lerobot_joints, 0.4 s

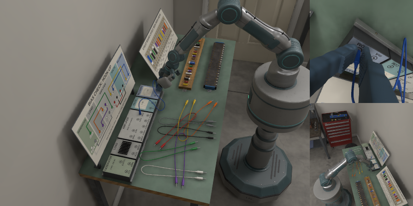R joints -12 48 97 40 12 -50, 686 172 72, 37 22 -90, -42 91 5, 10. Torso joints 267. Base. Camera 214 1369 1328, 27 -63 -73, -94 -34 -5
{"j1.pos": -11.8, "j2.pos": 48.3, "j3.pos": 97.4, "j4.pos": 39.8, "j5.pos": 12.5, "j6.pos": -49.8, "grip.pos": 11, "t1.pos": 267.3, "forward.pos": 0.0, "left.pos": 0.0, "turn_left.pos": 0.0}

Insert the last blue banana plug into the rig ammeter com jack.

{"j1.pos": -11.7, "j2.pos": 48.8, "j3.pos": 97.0, "j4.pos": 38.8, "j5.pos": 12.9, "j6.pos": -48.7, "grip.pos": 0, "t1.pos": 266.9, "forward.pos": 0.0, "left.pos": 0.0, "turn_left.pos": 0.0}
